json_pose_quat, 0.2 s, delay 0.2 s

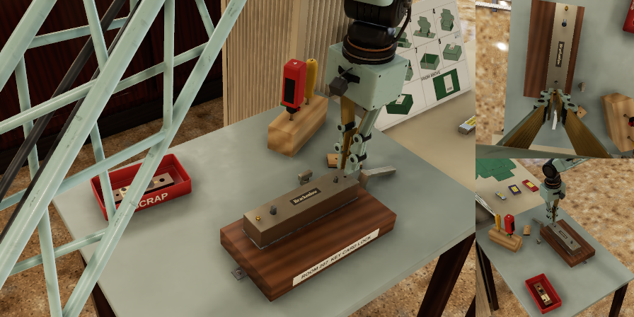R 855 386 133, 0 0 -100, -2 100 0, 7. Base. Camera 241 -161 778, 42 66 -63, 84 -54 0
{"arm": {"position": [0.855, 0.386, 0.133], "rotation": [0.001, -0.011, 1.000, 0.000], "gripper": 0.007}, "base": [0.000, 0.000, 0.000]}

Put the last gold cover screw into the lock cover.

{"arm": {"position": [0.851, 0.386, 0.129], "gripper": 0.000}}
